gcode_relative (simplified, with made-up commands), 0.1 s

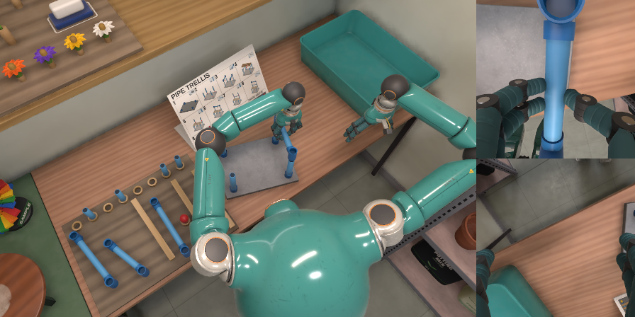R 375 -342 1098, 0 0 -100, 0 100 0, 126, tips 0 -75 146, 12 74 147, -12 74 147. L 471 -82 1023, 2 1 -100, 9 -100 -1, 15, tips 0 16 144, 12 -16 145, -12 -17 145. Base. Camera -183 181 2093, 48 -6 -88, -17 -98 -3

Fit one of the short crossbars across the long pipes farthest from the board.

T2 G91 G1 X0.0 Y0.0 Z-0.4 A-0.1 B-0.1 C0.1 S0.5
